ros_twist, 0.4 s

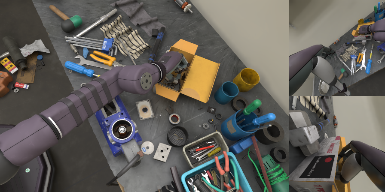R 967 -144 45, 61 -33 -72, 66 72 22, 0, tips 16 32 121, 17 53 123, 7 36 68, -9 35 60, -23 34 54. L 611 175 333, 0 0 -100, -100 0 0, 114, tips 15 24 137, 21 -109 141, 4 -109 140, -13 -110 136, -28 -111 118. Camera 622 -391 690, 26 33 -91, 87 -49 7

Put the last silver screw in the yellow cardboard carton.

right_twist: {linear: {x: 0.005, y: -0.005, z: -0.028}, angular: {x: 0.00, y: 0.01, z: 0.02}}
right_gripper: {position: 0.000}
right_thumb: {thumb_x: 0.000, thumb_y: 0.000, thumb_z: 0.000}
right_index: {index_x: 0.000, index_y: 0.000, index_z: 0.000}
right_middle: {middle_x: 0.000, middle_y: 0.000, middle_z: 0.003}
right_ring: {ring_x: 0.000, ring_y: -0.002, ring_z: 0.003}
right_little: {little_x: 0.000, little_y: -0.001, little_z: 0.004}
left_twist: {linear: {x: 0.000, y: 0.000, z: 0.000}, angular: {x: 0.00, y: 0.00, z: 0.00}}
left_gripper: {position: 0.114}
left_thumb: {thumb_x: 0.000, thumb_y: 0.000, thumb_z: 0.000}
left_index: {index_x: 0.000, index_y: 0.000, index_z: 0.000}
left_middle: {middle_x: 0.000, middle_y: 0.000, middle_z: 0.000}
left_ring: {ring_x: 0.000, ring_y: 0.000, ring_z: 0.000}
left_little: {little_x: 0.000, little_y: 0.000, little_z: 0.000}
